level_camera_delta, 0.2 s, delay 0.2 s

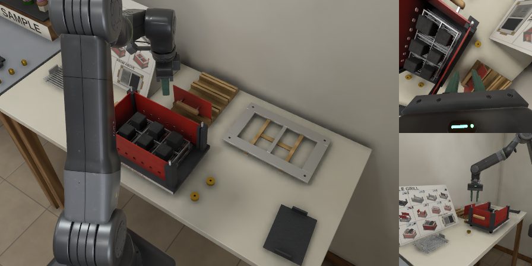R -87 819 834, 0 100 -1, -7 1 100, 30. Base. Camera 984, 1 78 63, 100 -2 0

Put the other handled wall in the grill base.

R574511519500555500500 B500500500
